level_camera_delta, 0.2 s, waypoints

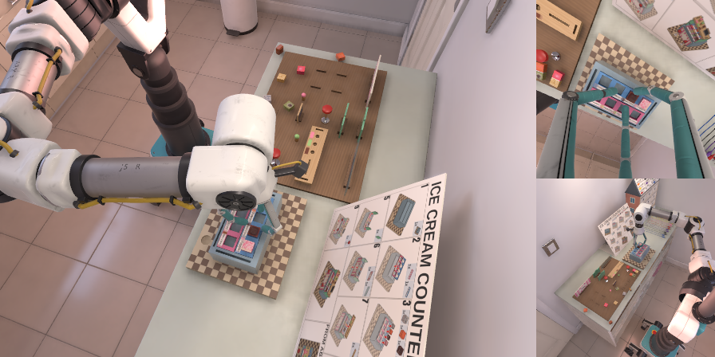R -47 642 255, -1 100 -2, -32 -2 -95, 35, tips 0 -24 199, 20 12 199, -21 12 199. Base. Camera 1615, -3 88 48, 100 4 0

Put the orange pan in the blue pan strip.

R523485555500495500501t500500500i500499500m500500500 B500500500
